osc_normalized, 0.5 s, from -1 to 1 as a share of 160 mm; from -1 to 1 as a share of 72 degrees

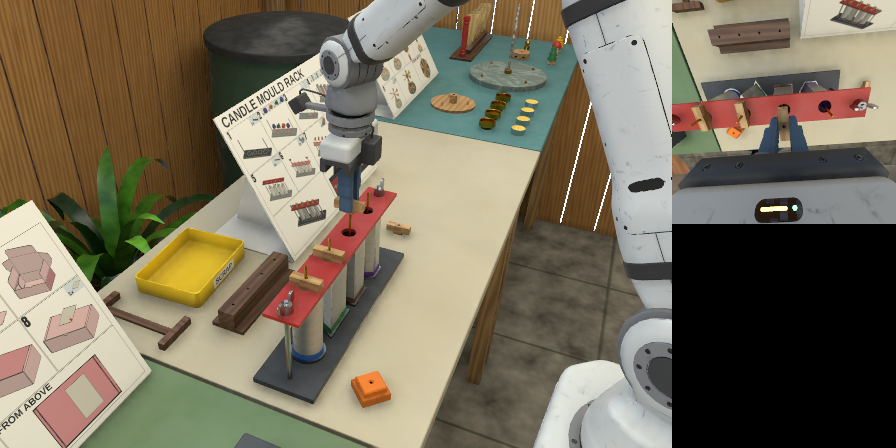R 538 -192 202, -1 0 -100, 10 -99 0, 14. Base. Camera 150 509 686, 42 -72 -55, -86 -51 1

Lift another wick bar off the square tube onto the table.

[-0.001, -0.007, 0.026, 0.000, 0.000, 0.000, 1.00, 0.000, 0.000, 0.000]
